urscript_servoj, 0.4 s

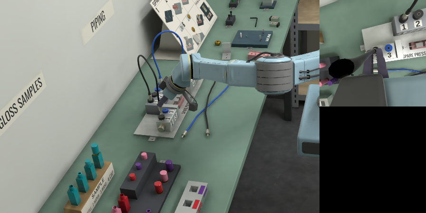R joints 110 -70 100 107 89 51 -61, 634 204 920, 64 -1 -77, -2 -100 -1, 8. Torso joints 491. Base. Camera -4 1584 1901, 35 -76 -55, -93 -33 -15
servoj([1.9142, -1.2140, 1.7413, 1.8719, 1.5535, 0.8879, -1.0613])
rq_move(226)
set_torso([0.491])
set_base([0.000, 0.000, 0.0000])

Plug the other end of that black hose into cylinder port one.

servoj([1.9159, -1.2185, 1.7441, 1.8703, 1.5624, 0.8868, -1.0650])
rq_move(255)
set_base([0.000, 0.000, -0.0001])
